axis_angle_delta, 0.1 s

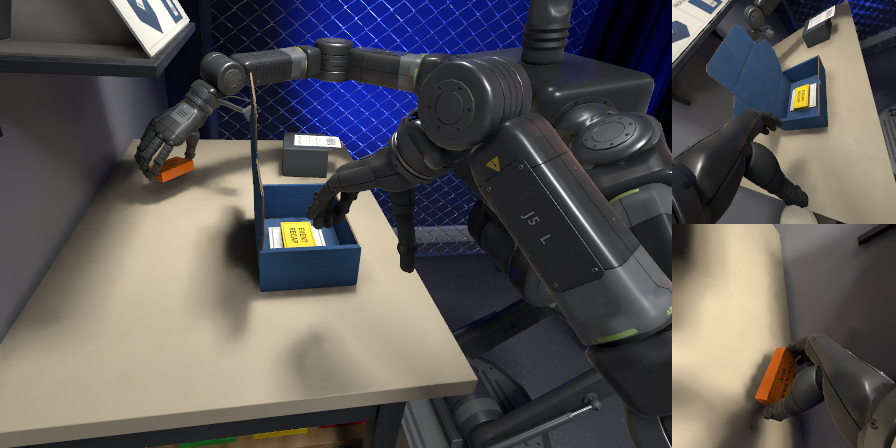R 677 -231 863, 32 -22 -92, 61 79 3, 86, tips 15 -3 125, 21 99 126, 4 97 125, -13 94 122, -28 95 107. L 372 224 960, 1 -1 -100, -52 85 -1, 96, tips 15 15 122, 21 -109 123, 4 -110 124, -13 -109 120, -28 -107 100. Base. Camera 512 645 1234, -19 -84 -50, -98 18 8

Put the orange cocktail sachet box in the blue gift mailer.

right position: -5.4 -0.8 0.5; rotation: 0.26 -0.13 0.96 7.5; gripper: 7.1; thumb: -0.1 1.2 0.1; index: 0.0 -0.5 0.1; middle: 0.0 -0.4 0.0; ring: 0.0 -0.1 0.0; little: 0.0 0.0 0.0
left position: -0.1 -0.1 0.0; rotation: 0.81 -0.57 0.10 0.1; thumb: 0.0 0.0 0.0; index: 0.0 0.1 0.0; middle: 0.0 0.0 -0.1; ring: 0.0 0.0 0.1; little: 0.0 0.0 0.0
base: 0.0 0.0 0.0
